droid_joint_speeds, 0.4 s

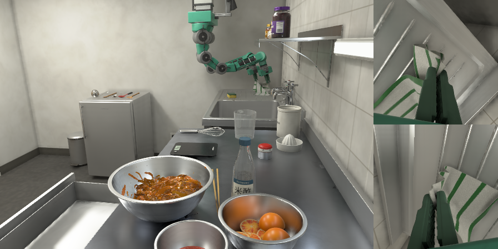R joints -24 8 34 64 144 107 -124, 561 2 1002, 31 10 -95, -87 -38 -32, 6. L joints -7 -21 43 88 129 118 -101, 467 223 990, 27 16 -95, 87 37 31, 3. Torso joints 588. Base. Camera 332 -2599 1360, -19 94 -27, 98 19 -3

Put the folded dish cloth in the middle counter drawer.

[-0.19, -0.33, 0.01, 0.24, -0.23, 0.09, 0.60, 0.95, 0.19, -0.08, -0.12, -0.01, 0.38, -0.33, -0.45, 0.94, 0.000, 0.000, 0.000, 0.000]
